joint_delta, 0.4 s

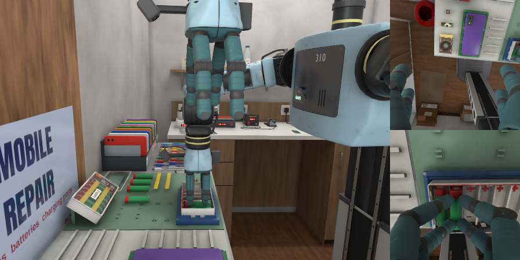R joints 78 24 -96 108 -104 84 0, 380 -23 46, -1 -1 -100, -9 -100 1, 4, tips 19 -9 130, 19 12 130, -19 10 130, -19 -6 130. L joints 119 62 -93 112 -68 106 -37, 402 251 314, 0 0 -100, 0 -100 0, 112, tips 19 66 131, 19 -66 131, -19 -66 131, -19 66 131. Torso joints 782. Base. Camera 467 616 351, -12 -97 -20, -99 12 1

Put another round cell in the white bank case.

R490499491491489489494496t500502500i500496499m500493497r500505497 L499497499495499500498500 B500500500
